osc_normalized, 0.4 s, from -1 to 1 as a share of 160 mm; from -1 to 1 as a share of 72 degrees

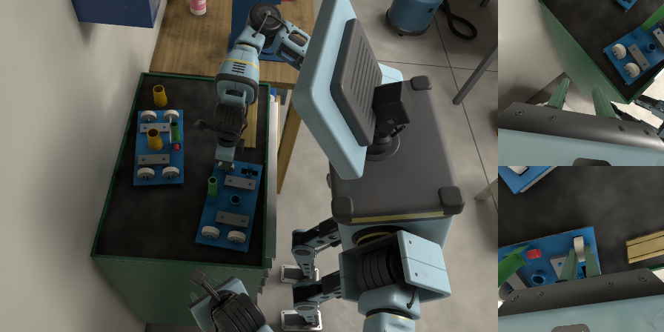R 404 -117 47, 0 -1 -100, -12 -99 0, 15. L 424 281 125, 35 -44 -83, -79 -61 -1, 44. Base. Camera 381 518 1023, -4 -54 -84, -100 -4 7

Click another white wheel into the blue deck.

[0.000, 0.001, -0.073, 0.000, 0.000, 0.000, 1.00, 0.000, 0.000, 0.000, 0.000, 0.000, 0.000, 0.19, 0.000, 0.000, 0.000]
